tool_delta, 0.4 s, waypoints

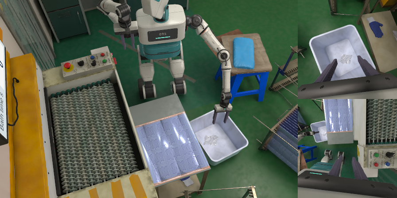R -190 1205 1200, 0 100 0, -99 0 -10, 39. L 439 2006 1123, -11 94 -32, -97 -17 -16, 83. Camera 2361, -5 83 56, 100 6 0

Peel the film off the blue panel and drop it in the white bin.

R500500500500500500500 L526529418499500513500
